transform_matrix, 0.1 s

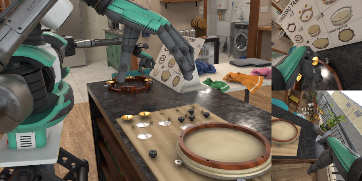R 302 -394 328, 5 -2 -100, 96 -29 5, 96, tips 15 -12 123, 21 106 124, 4 106 125, -13 107 122, -28 104 102. L 508 591 85, 1 1 -100, -84 -55 -1, 31, tips 16 -15 108, 16 -79 109, 6 -44 74, -10 -40 66, -21 -39 59. Base. Camera 193 -840 444, 16 94 -30, 98 -19 -6
right matrix: 0.288 0.956 0.048 0.302 0.958 -0.288 -0.018 -0.394 -0.003 0.051 -0.999 0.328; gripper: 0.096; thumb: 0.015 -0.012 0.123; index: 0.021 0.106 0.124; middle: 0.004 0.106 0.125; ring: -0.013 0.107 0.122; little: -0.028 0.104 0.102
left matrix: 0.548 -0.837 0.008 0.508 -0.837 -0.547 0.010 0.591 -0.004 -0.012 -1.000 0.085; gripper: 0.031; thumb: 0.016 -0.015 0.108; index: 0.016 -0.079 0.109; middle: 0.006 -0.044 0.074; ring: -0.010 -0.040 0.066; little: -0.021 -0.039 0.059
base: 0.000 0.000 0.000

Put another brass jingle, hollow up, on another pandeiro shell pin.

right matrix: 0.288 0.956 0.048 0.302 0.958 -0.288 -0.017 -0.394 -0.003 0.051 -0.999 0.328
left matrix: 0.418 -0.909 0.002 0.492 -0.909 -0.418 -0.002 0.530 0.002 -0.002 -1.000 0.084; index: 0.015 -0.079 0.109; ring: -0.010 -0.040 0.065
